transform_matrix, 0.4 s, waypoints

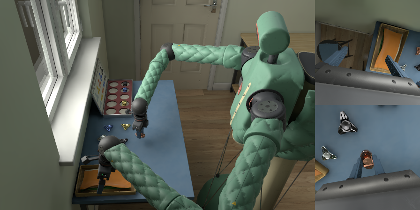R 666 33 65, 0 0 -100, -19 -98 0, 30. L 748 475 212, 26 5 -96, 20 -98 0, 110. Base. Camera 427 1175 1217, 10 -77 -63, -99 -14 2
right matrix: 0.981 -0.192 -0.004 0.666 -0.192 -0.981 0.001 0.033 -0.004 -0.001 -1.000 0.065; gripper: 0.030
left matrix: 0.946 0.196 0.258 0.748 0.190 -0.981 0.048 0.475 0.262 0.003 -0.965 0.212; gripper: 0.110
base: 0.000 0.000 0.000

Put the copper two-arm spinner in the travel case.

right matrix: 0.839 -0.545 0.004 0.728 -0.545 -0.839 0.005 -0.096 0.001 -0.006 -1.000 0.077; gripper: 0.020
left matrix: 0.946 0.196 0.258 0.748 0.190 -0.981 0.049 0.475 0.262 0.003 -0.965 0.213
